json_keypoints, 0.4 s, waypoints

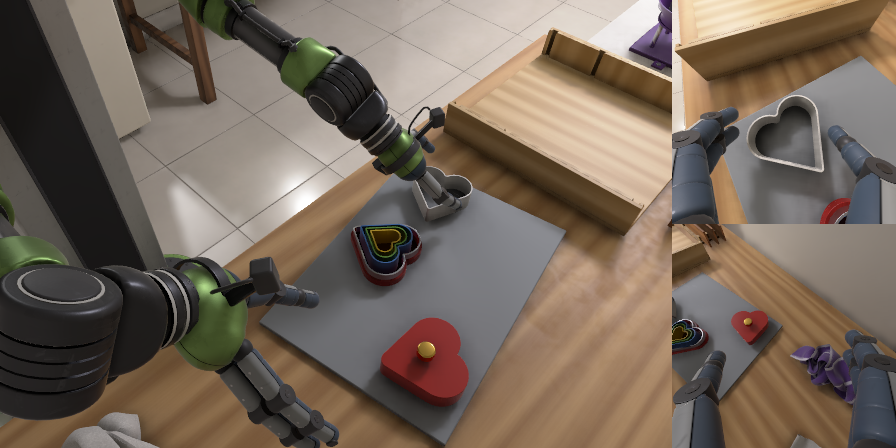R 583 -190 230, 62 34 -70, 57 -82 11, 126, tips 0 -75 146, 12 74 147, -12 74 147. L 541 262 60, 39 57 -73, 77 -63 -9, 98, tips 0 58 145, 12 -57 147, -12 -58 147. Camera 721 -383 709, -32 56 -77, 86 50 0
{"right": {"points": [507.9, -231.3, 314.2, 541.2, -130.4, 222.3, 624.4, -249.6, 237.8], "thumb": [0.0, -74.9, 145.6], "index": [11.5, 73.6, 146.7], "middle": [-11.5, 73.6, 146.7]}, "left": {"points": [494.4, 194.3, 147.3, 586.2, 224.9, 54.8, 495.2, 300.0, 65.1], "thumb": [0.0, 58.2, 145.3], "index": [11.5, -57.2, 146.9], "middle": [-11.5, -57.6, 146.9]}}

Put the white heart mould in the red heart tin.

{"right": {"points": [508.1, -231.2, 314.1, 541.4, -130.3, 222.2, 624.6, -249.4, 237.7]}, "left": {"points": [494.8, 195.0, 133.8, 583.3, 228.3, 41.8, 499.0, 297.9, 51.3], "thumb": [0.0, 54.2, 145.4], "index": [11.5, -53.8, 146.9], "middle": [-11.5, -53.9, 146.9]}}
